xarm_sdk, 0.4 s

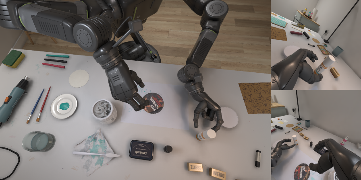R 554 -327 963, 23 41 -88, 87 -49 0, 46, tips 15 17 124, 23 77 125, 6 77 125, -10 40 66, -22 39 60. L 764 -178 804, 58 -72 -38, -78 -63 0, 50, tips 15 -14 124, 24 -79 125, 6 -79 125, -10 -40 66, -22 -39 60. Camera 689 -434 1381, -35 21 -91, 59 80 -4
right.set_servo_cartesian([554.3, -326.8, 963.3, 179.8, -28.0, 60.9])
right.set_gripper_position(404)
right.move_thumb(15.3, 16.6, 124.3)
right.move_index(23.4, 77.1, 125.5)
right.move_middle(6.2, 77.2, 125.2)
right.move_ring(-9.9, 40.3, 66.2)
right.move_little(-21.7, 38.8, 60.1)
left.set_servo_cartesian([763.5, -177.7, 803.7, -179.8, -67.8, -51.2])
left.set_gripper_position(447)
left.move_thumb(14.6, -13.9, 124.4)
left.move_index(23.6, -79.3, 125.1)
left.move_middle(5.9, -79.5, 124.9)
left.move_ring(-9.8, -40.1, 66.2)
left.move_little(-21.7, -39.0, 59.9)

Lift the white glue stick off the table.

right.set_servo_cartesian([554.4, -327.0, 963.1, 179.8, -28.0, 60.9])
right.set_gripper_position(401)
right.move_thumb(15.4, 16.4, 124.4)
right.move_index(23.4, 77.2, 125.1)
right.move_middle(6.2, 77.3, 124.9)
right.move_ring(-10.0, 40.2, 66.5)
right.move_little(-21.4, 38.8, 60.2)
left.set_servo_cartesian([780.1, -198.2, 799.0, -179.9, -67.7, -51.1])
left.move_thumb(14.6, -14.4, 124.3)
left.move_middle(5.8, -79.1, 124.9)
left.move_ring(-9.9, -40.6, 65.4)
left.move_little(-21.5, -39.0, 60.0)
